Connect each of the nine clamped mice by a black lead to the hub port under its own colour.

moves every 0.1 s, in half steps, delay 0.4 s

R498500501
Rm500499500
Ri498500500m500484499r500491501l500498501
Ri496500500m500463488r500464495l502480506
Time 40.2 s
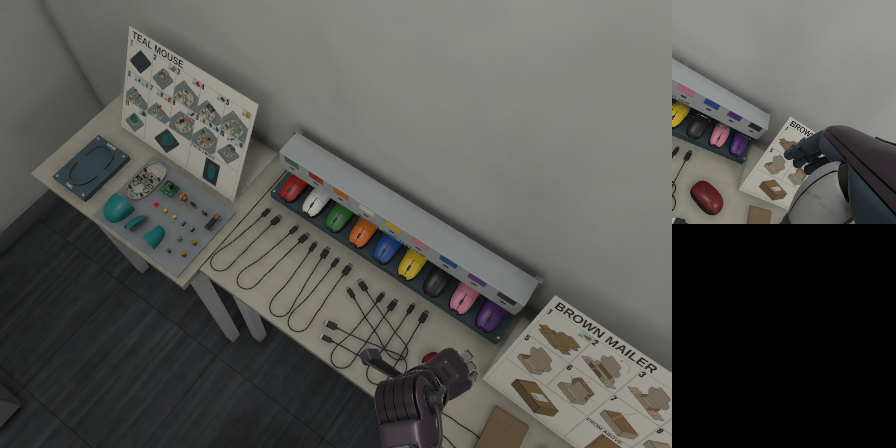C564 R545717290500600500581500558081t513490603i518589604m503590605r489590602l476588586e529677208

Ri496500500m501452468r502446473l505455497
Ri497500500m502463463r502455456l506448474
Rm502483472l504465460
hold
Rm500498494l500499486
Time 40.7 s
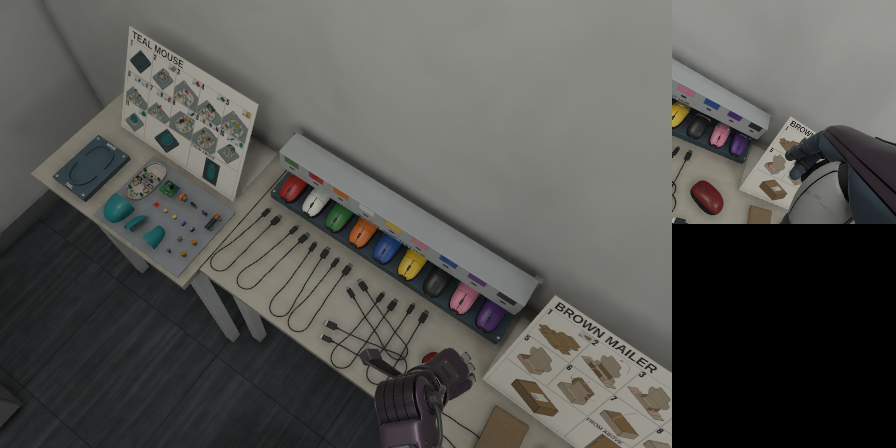C564 R545717290500600500581500558074t513490603i515589604m503564600r489567602l477577590e529677208

Rm500500496r500500498l501500498
R498496501r500500498l501500498
R498488501e500490500
R498478501m500500499r500500498e500478500
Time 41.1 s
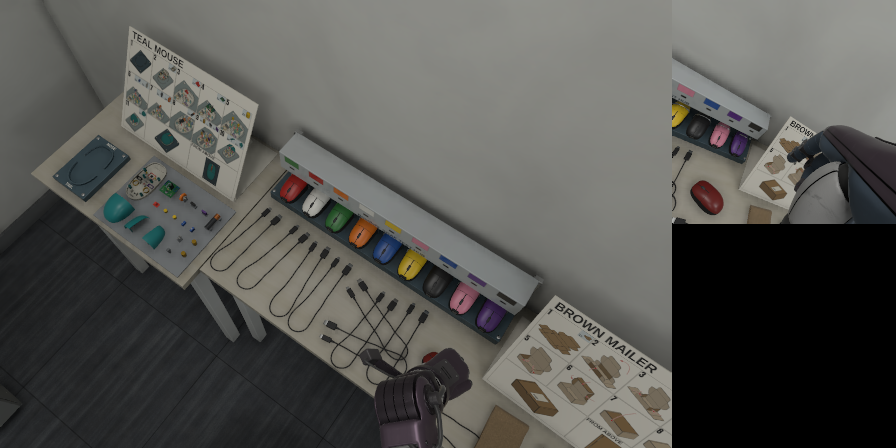C564 R545717290500600500581500558061t513489603i513589604m505537566r491533560l482532553e529677208

R498466501e500464500
R498456501l500501499e500456500
R498446501r500501499e500452500
R498440501e498452501
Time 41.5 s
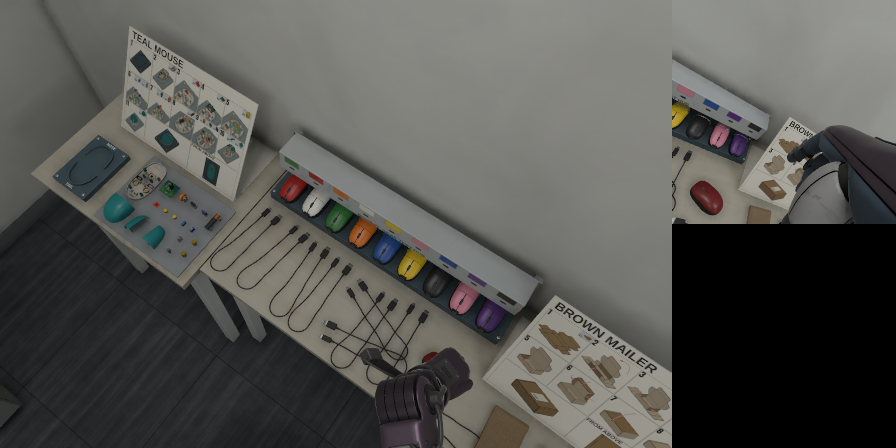C564 R545716290500600500581500558061t513489603i513589604m505537563r491533558l483532551e529676208

R498444501e498454501
R498452501e500454500
R498456501e500454500
R498456501e500454500
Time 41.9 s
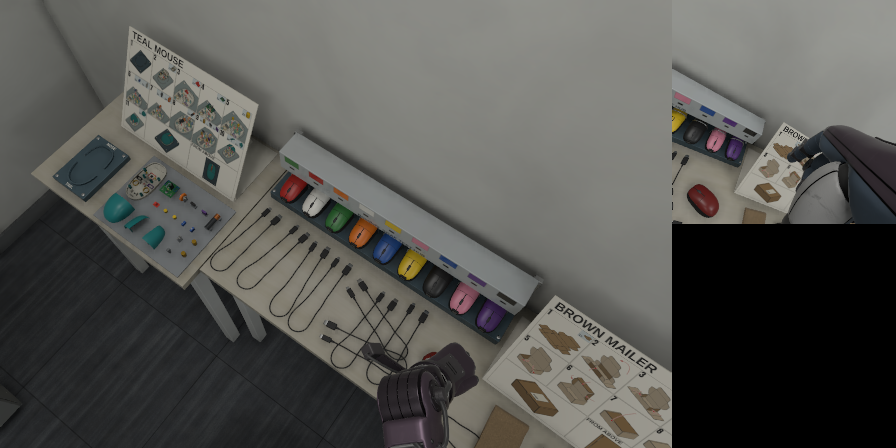C564 R545707290500600500581500558061t513489603i513589604m505537562r491533556l482533550e529669208

R498454501e500454500
R498456501e500454500
R498454501e500454500
R498454501e500454500
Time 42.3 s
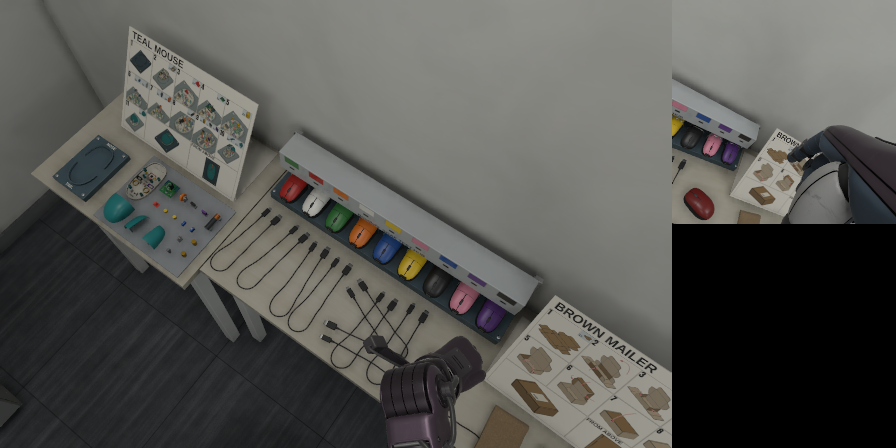C564 R545698290500600500581500558061t513489603i513589604m505537562r492534556l482533550e529660208

R498454501e500454500
R498454501e500454500
R498454501e500454500
R498454501e500454500
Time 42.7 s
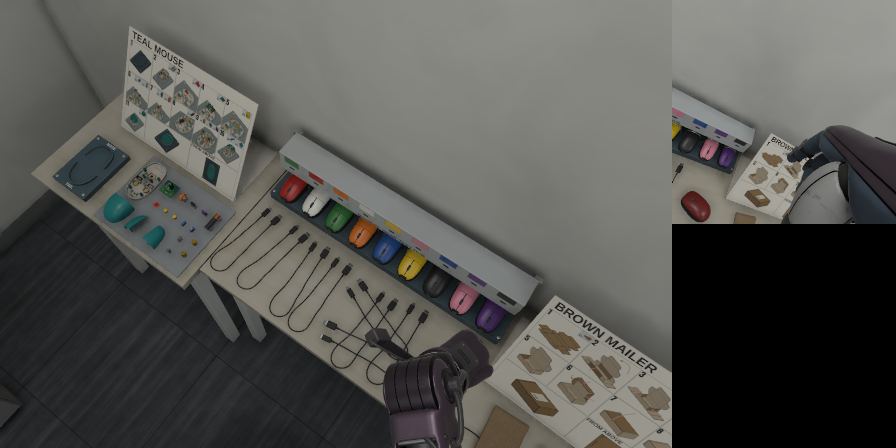C564 R545689290500600500581500558061t513489603i513589604m505537562r492534556l482533550e529652208

R498456501e500454500
R498456501e500454500
R498454501e500454500
R498454501e500454500
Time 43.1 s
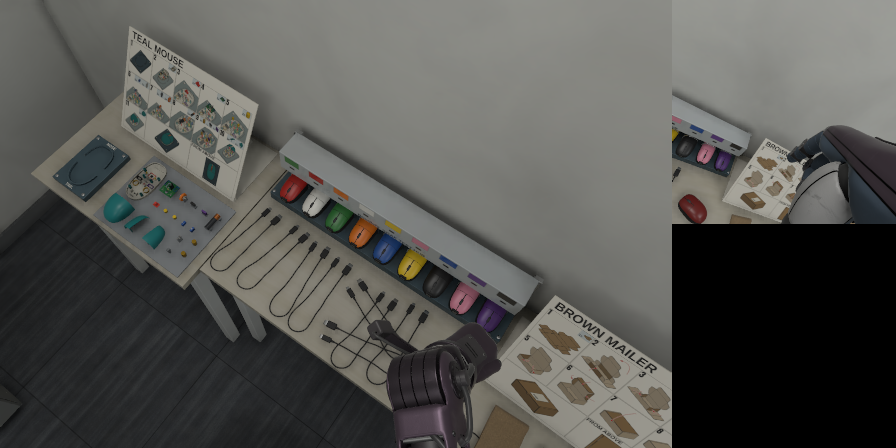C564 R545680290500600500581500558061t513489603i513589604m505537562r492534556l482533550e529643208

R498452501e500454500
R498454501e500454500
R498460501e502454499
R498470501e502456499
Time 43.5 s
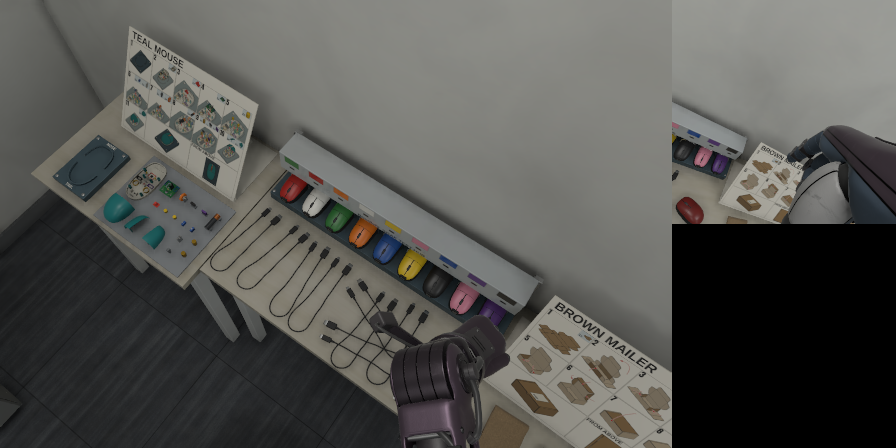C564 R545672290500600500581500558061t513489603i513589604m505537562r492534556l482533550e529634208

R498482501e502470499
hold
hold
hold
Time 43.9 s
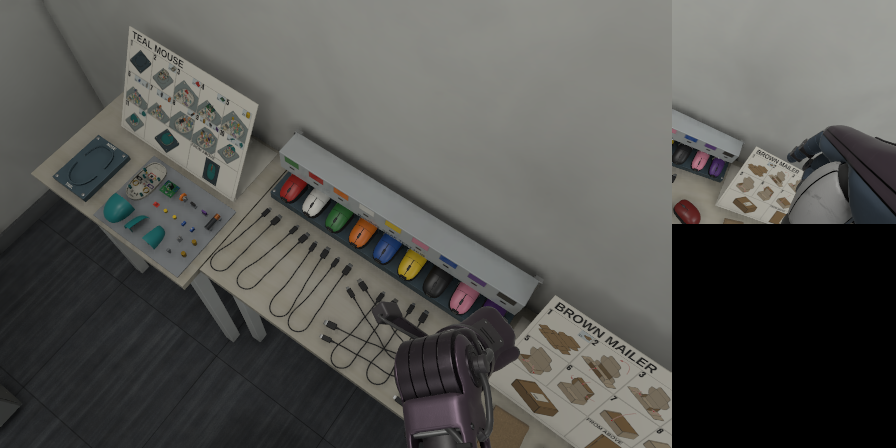C564 R545664290500600500581500558061t513489603i513589604m505537562r492534556l482533550e529626208

B500501501
B502503507
B505507515
R498498505 B508512525
B511517535
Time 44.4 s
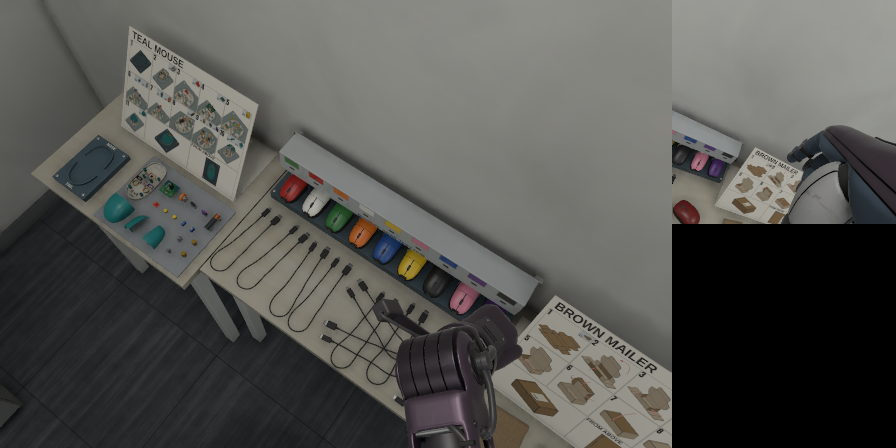C564 R545663290500600500581500558061t513489603i513589604m505537562r492534556l482533550e529622208

B514522544
B516526552
B518530559
B520532566
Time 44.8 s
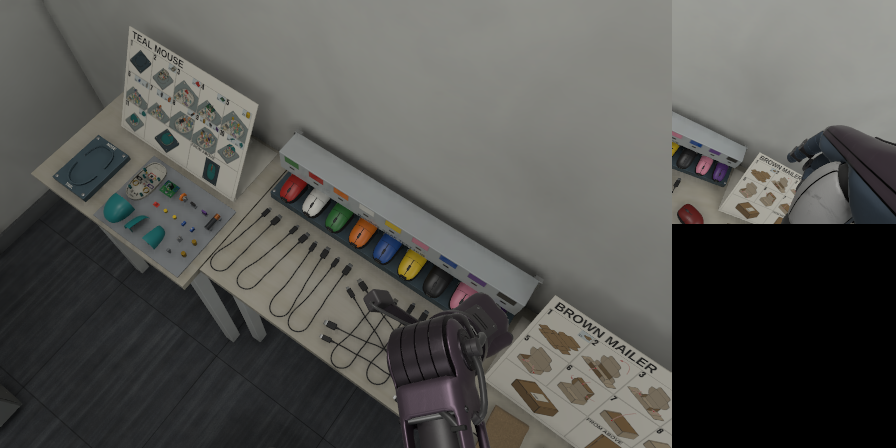C564 R542662295500600500579500561061t513489603i513589604m505537562r492534556l482533550e529622213

B522535571
B523538578
B524541582
B525542585
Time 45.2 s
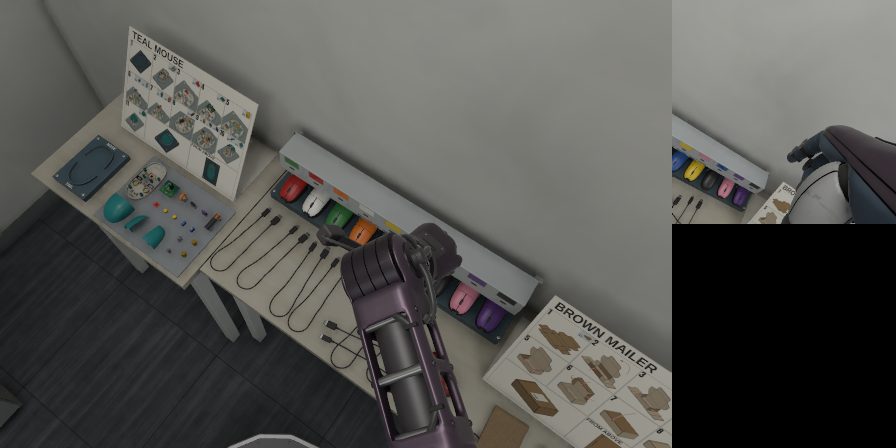C564 R528662318500600500570500572061t513489603i513589604m505537562r492534556l482533550e527622234

B525544586
B525544587
B525543587
B525542585
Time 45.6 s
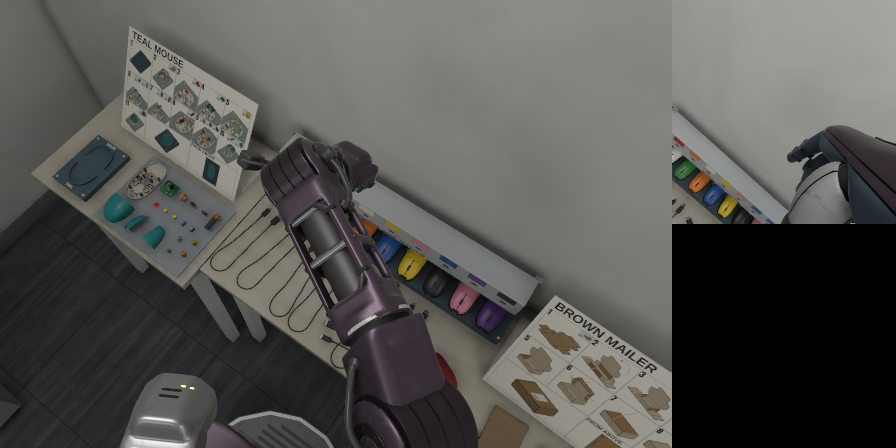C564 R501662346500600500553500585061t513489603i513589604m505537562r492534556l482533550e518622265

B524541583
B524540580
B522538576
B521535570
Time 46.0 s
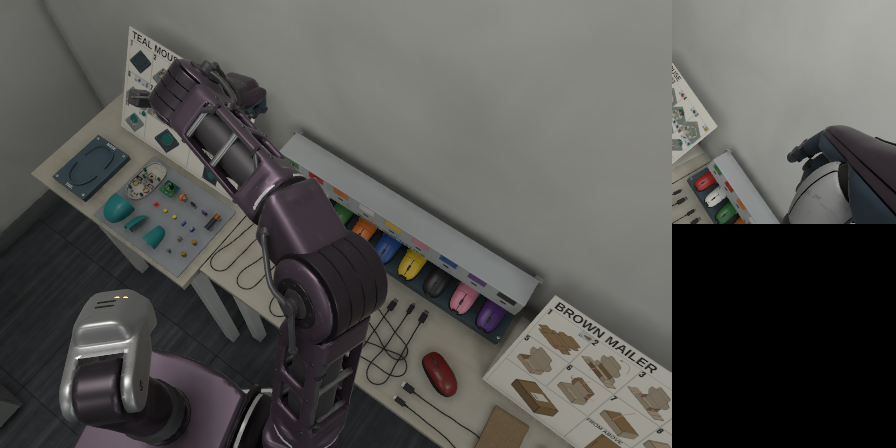C564 R463662372500600500530500595061t513489603i513589604m505537562r492534556l482533550e500622297

B519532564
B517527556
B515524549
B513519540
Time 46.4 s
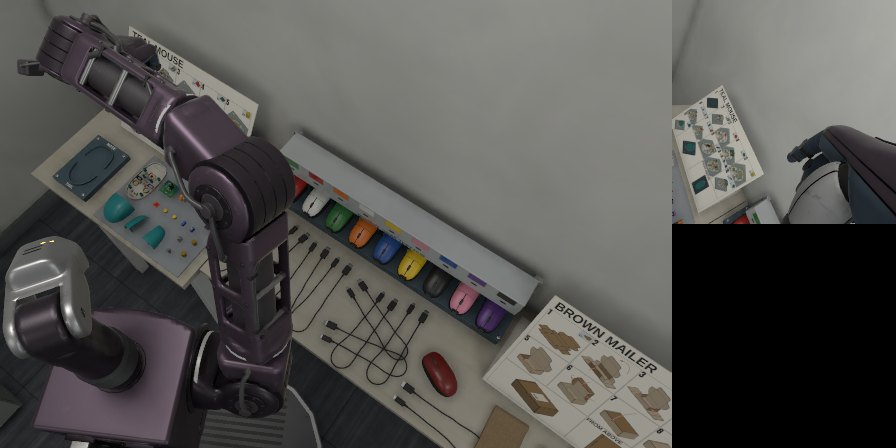C564 R424662386500600500508500600061t513489603i513589604m505537562r492534556l482533550e477622321

B510515532
B507511522
B504507513
hold
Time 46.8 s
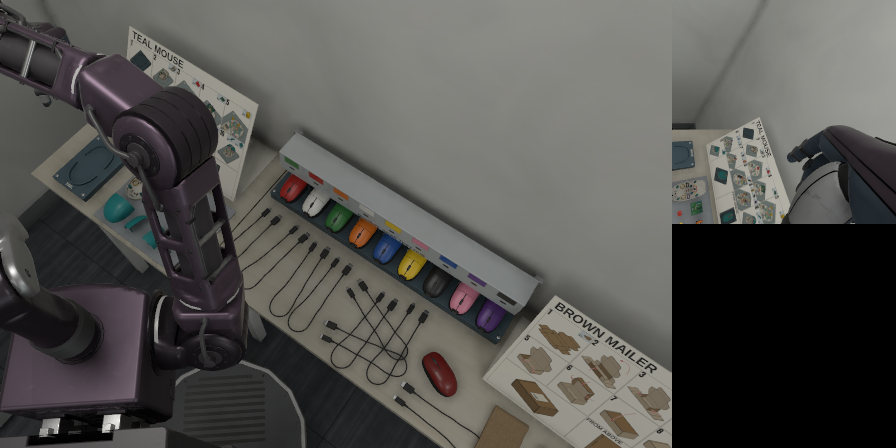C564 R393662391500600500491500600061t513489603i513589604m505537562r492534556l482533550e457622335

hold
hold
hold
hold
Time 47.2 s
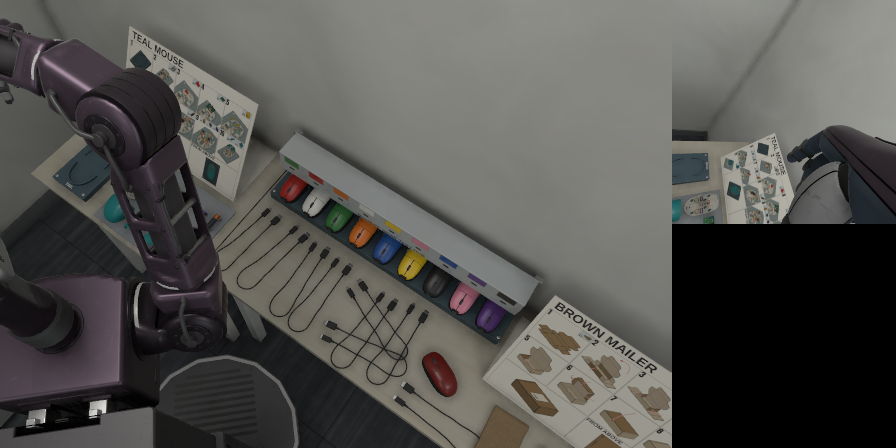C564 R380662391500600500484500599061t513489603i513589604m505537562r492534556l482533550e447622341

hold
R490508495489486512500t500508501i499492501
R486514490480470526500t500511497i500489497e553528554
R485516488472454542500t500512495i500487493e584550583
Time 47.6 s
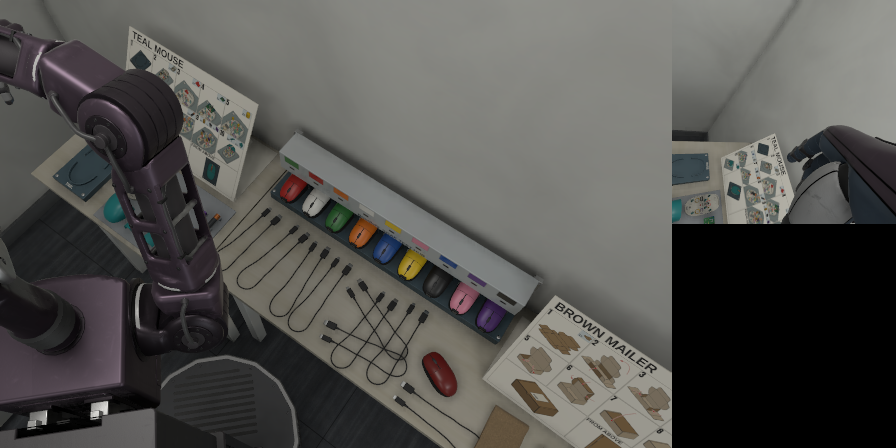C564 R381662391500600500484500599061t513489603i513589604m505537562r492534556l482533550e447622341

R490512491472448552500t500512488i500488486e597566589
R497500491473446562500t500512489i500490490e606578584
R502488489478448569500t501512492i501490494e604590574
R514474491486454575500t501511496i501490498e605602563
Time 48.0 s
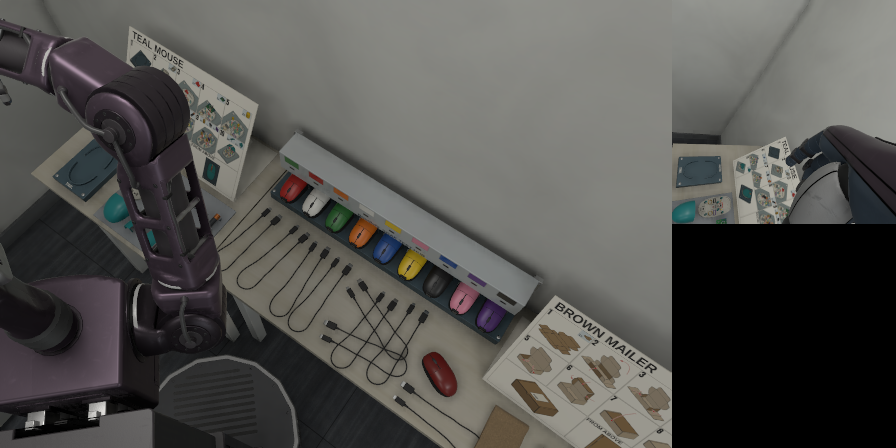C564 R379663390493600494476504597050t513496604i513581605m505537562r492534556l482533550e451624345

R525466493492458579500i502488499e602614555
R542458498499466583500t501511499i501488500
R554456498506472585500t501508500i501495500
R567456498515480584500i500496500
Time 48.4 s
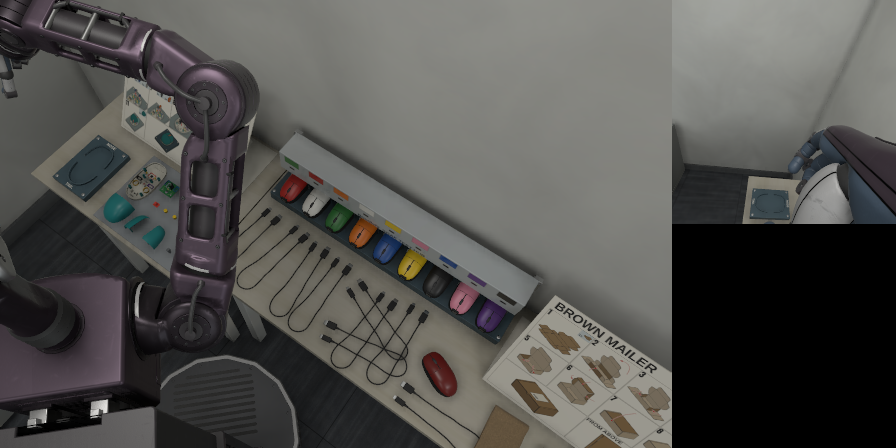C564 R377664387464589470443504582028t513511592i513567592m505537562r492534556l482533550e469637360

R574460493523486579500t500504500
R576464488531492572500t499499498i501493497m500500499r500500499e551646506
R572472481536496561500t499497500i500499500m500500501e532642501
R572476475542502553500t500501499i500497499m500500501
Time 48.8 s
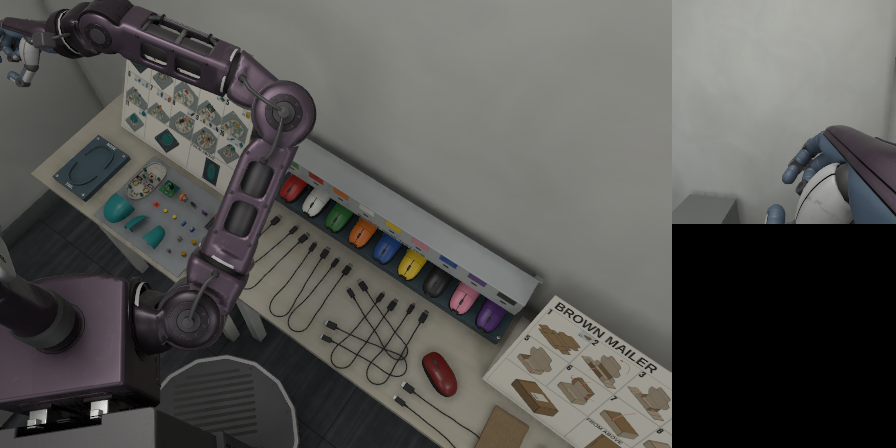C564 R383656386433561457431472567010t514523591i515554592m505537562r492534556l482533550e488659369

R570480471546504547500t502512496i502491496m500500498r500500498l500500499
R575482467553510543500t500503499i500498499m500500499r501500500l500499500e500618487
R578488468556512538500t501509497i501493497m500500498r500500498l500500499
R582494469561520534500t499496502i498507503m500500502r500500501l500500501
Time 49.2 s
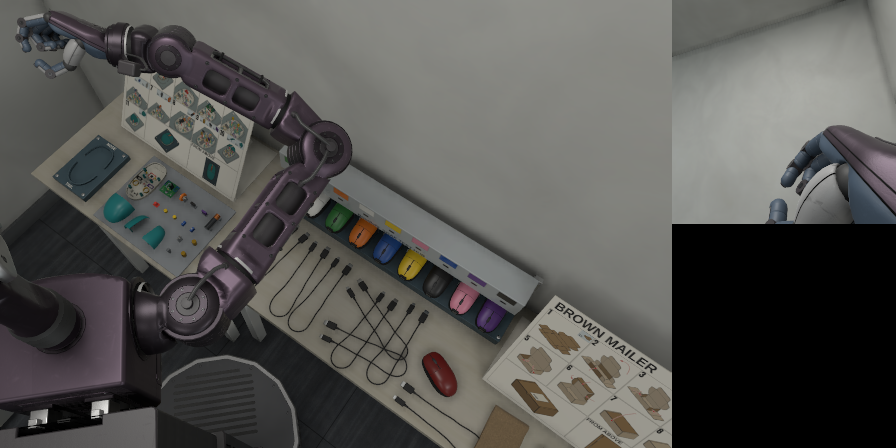C564 R397648385414532460450432553006t514524590i515550590m505537562r492534556l482533550e498685370

R587500470566526530500i499506503
R589504469570534524500
R591510470572540519500t500497501
R588516473572544511500e506560462
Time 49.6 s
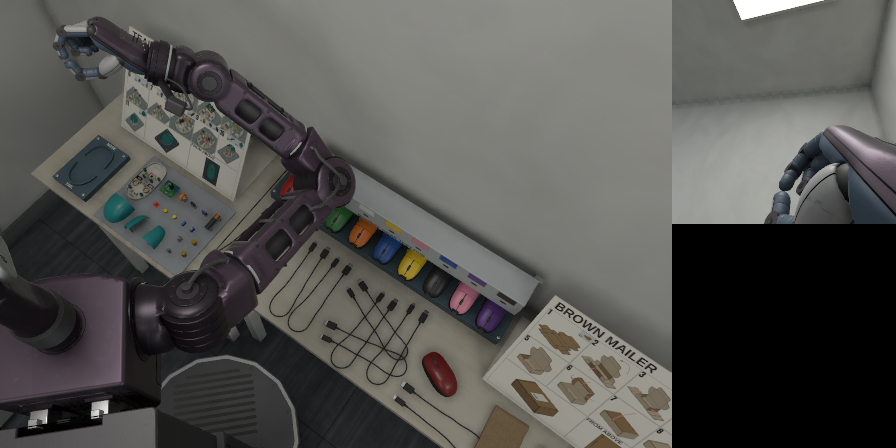C564 R411644380405518474475408529000t515530588i516546589m505537561r492534555l482533549e500706367

R587522476572550505500
R582526480571554496500
R577528484569558491500
R572530487564560482500
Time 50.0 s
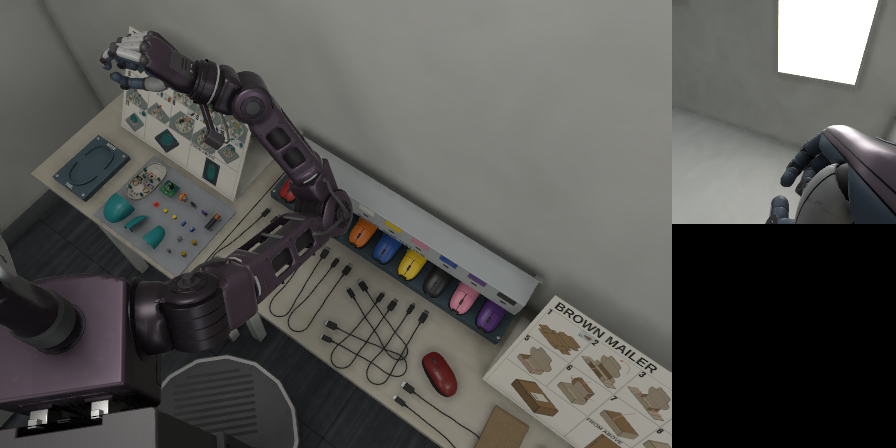C564 R428644376400507500493401490004t514527590i515551592m505537563r492534555l482533550e500721362

R571530492558564478500
R572530494553566471500e530512453
R576532499550568468500e531510449
R582530503541570465500e538506440
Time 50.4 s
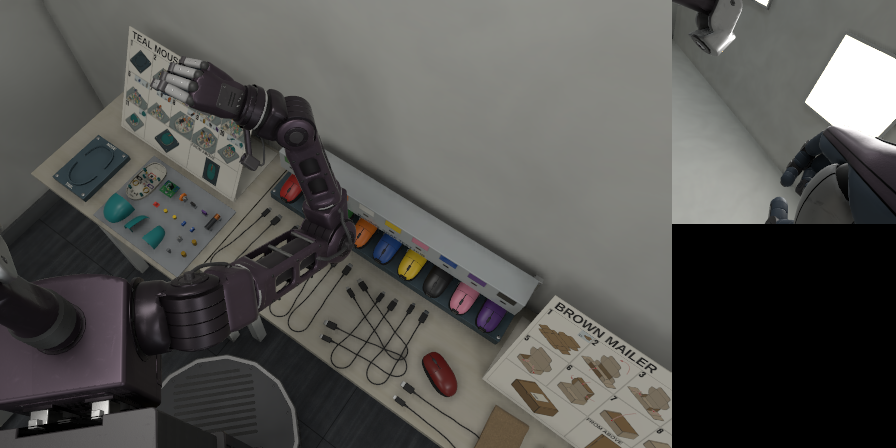C564 R444649374407499536482414451005t514527590i515552592m505537563r492534555l482533550e502730354

R589530505532572465500e533508437
R604532506521578469500e528512435
R618538505511580477500e522522422
R626544502498578494500e514534402
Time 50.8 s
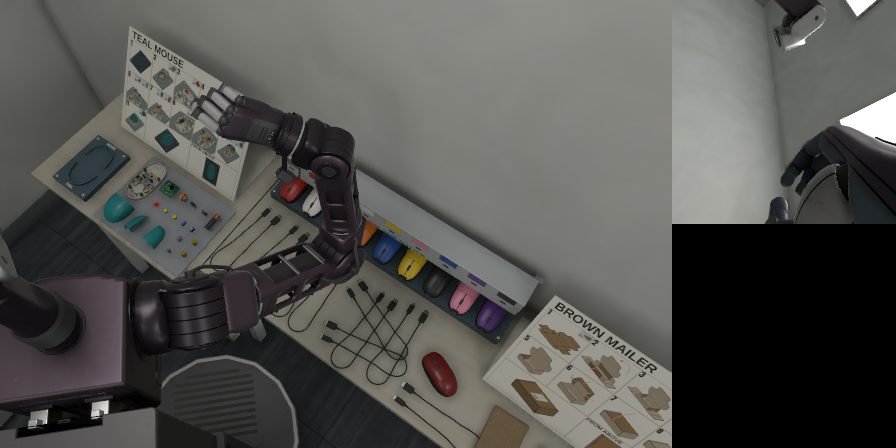C564 R459654374429494570446441440005t514527590i515552592m505537563r492534555l482533550e507733345

R630552495489572512500e497544401
R627562487482564532500
R621574481480558547500
R612586475481552560500
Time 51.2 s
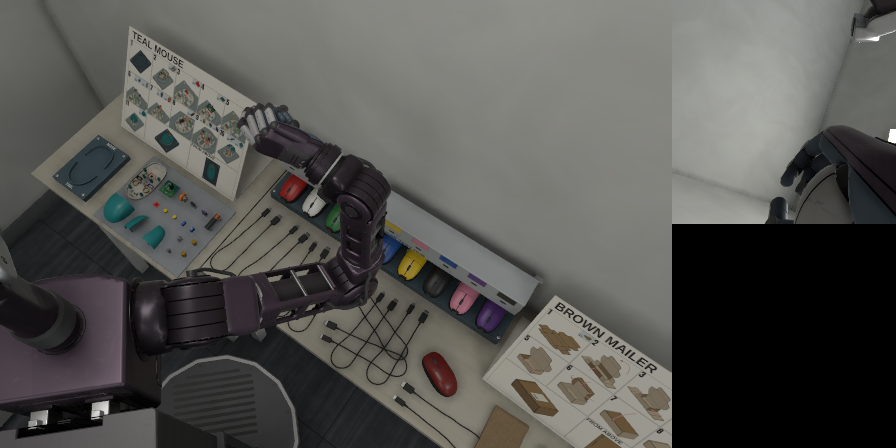C564 R480661376469491595413463468005t514527590i515552592m505537563r492534555l482533550e512736333

R606594469483548567500
R601600460487546572500
R596604454490546575500
R585608447494546574500
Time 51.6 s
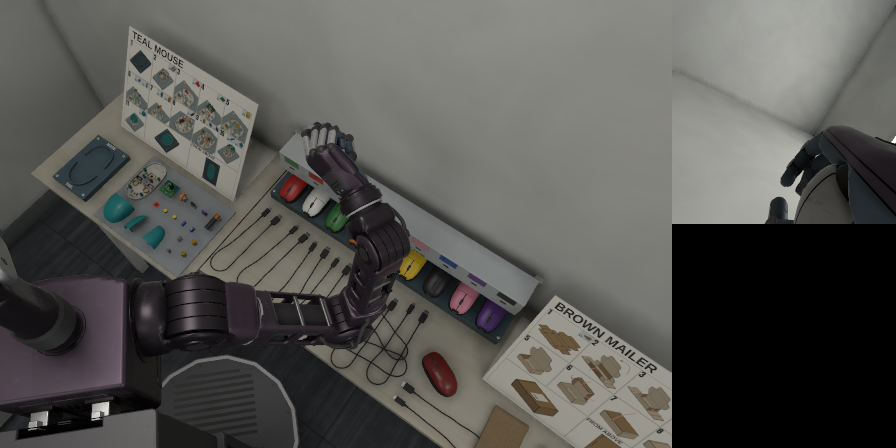C564 R506672374512499599415449510005t514527590i515552592m505537563r492534555l482533550e509745317

R579612441497548575500
R573614436500552572500e410540491
R567612432503554569500e415532513
R562614429505556568500e417526535
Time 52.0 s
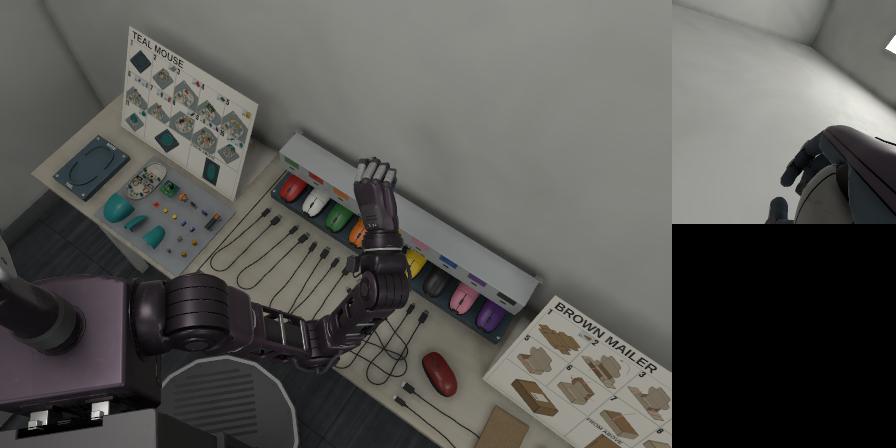C564 R527691367538519591451421537005t514527590i515552592m505537563r492534555l482533550e494758309

R555616428507558568500e424518544
R547618428508560565500e431510552
R539618429510562564500e440504559
R529618431510564564500e447498572
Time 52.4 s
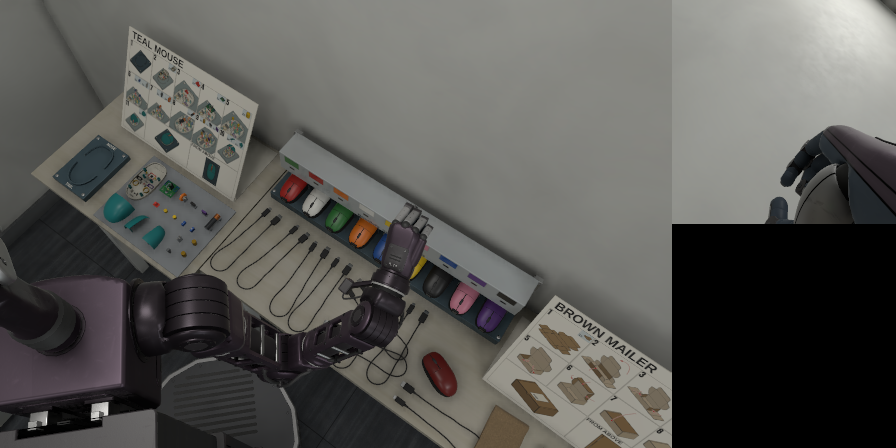C564 R542712354551540576505411545005t514527590i515552592m505537563r492534555l482533550e478765306

R519618434509566562500e459490582
R507614440509564561500e468484590
R493610450510562558500e476478593
R480602460509558556500e481472591
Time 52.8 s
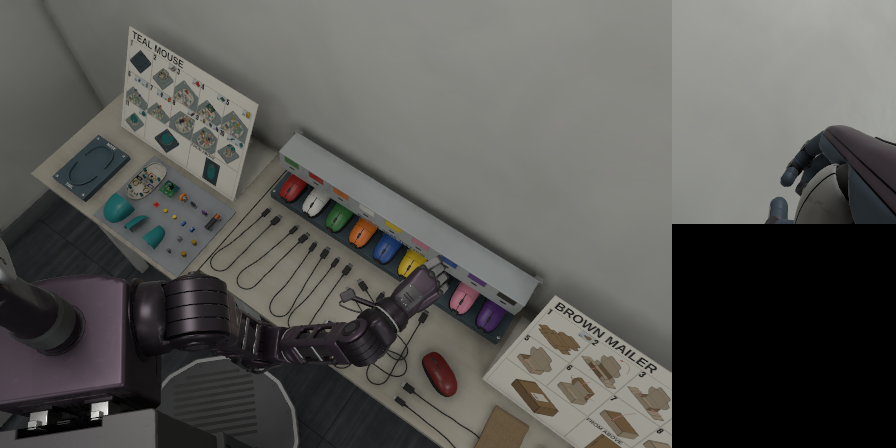C564 R552735339555560558555422529005t514527590i515552592m505537563r492534555l482533550e465768314

R472592469508552552500e487468583
R469572479506540542500e492470568
R473554488505530532500e497474552
R482530496502516518500
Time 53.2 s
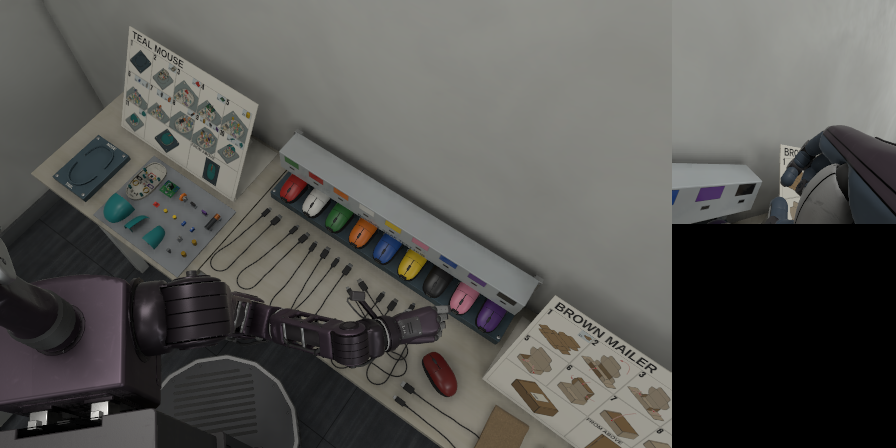C564 R554757326548578540586450495005t514527590i515552592m505537563r492534555l482533550e458765329

hold
hold
hold
hold
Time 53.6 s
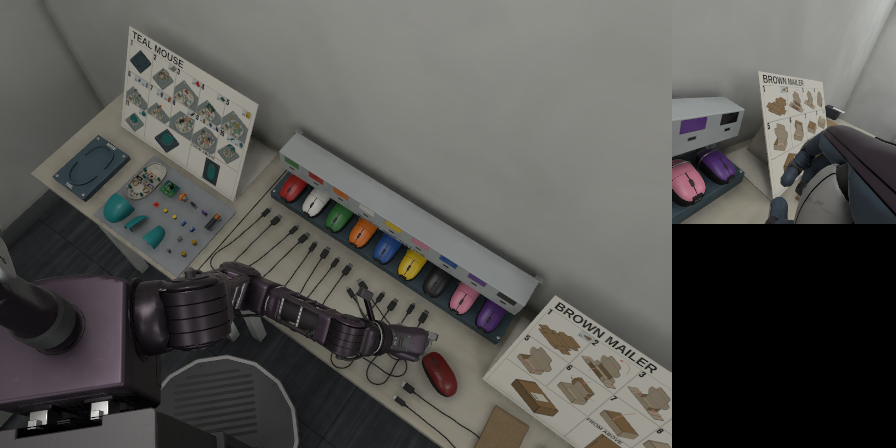C564 R549772320534588532592476468005t514527590i515552592m505537563r492534555l482533550e456760342

hold
hold
R498496501
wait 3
R500520511498500505500
